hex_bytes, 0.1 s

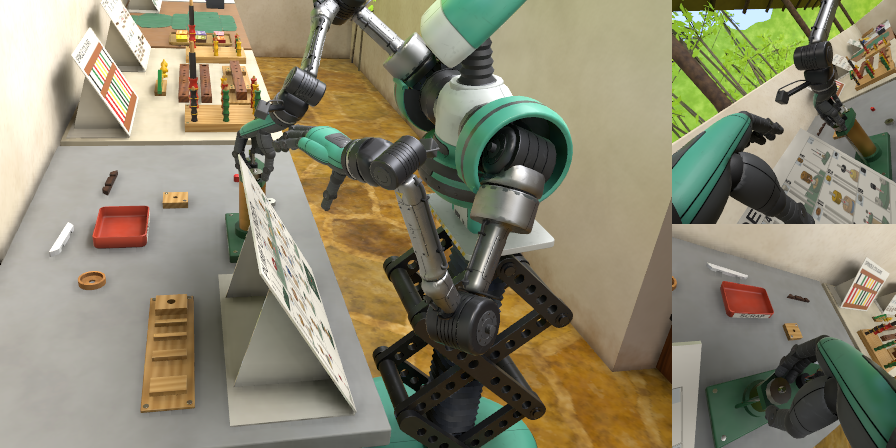R -130 527 1228, 0 100 -1, -83 1 55, 36, tips 15 21 125, 24 72 125, 6 72 125, -10 40 66, -21 39 59. L -15 418 979, -40 80 45, 53 60 -59, 96, tips 15 12 123, 21 -106 124, 4 -106 125, -13 -107 122, -28 -104 102. Base. Camera 1536, 3 46 89, 100 -7 0

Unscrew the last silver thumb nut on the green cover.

8008008008007FF7CBBBE800800800800800800800800800800800800800800800800800800800800800000800800800800800800800800800800800800800800800800800800
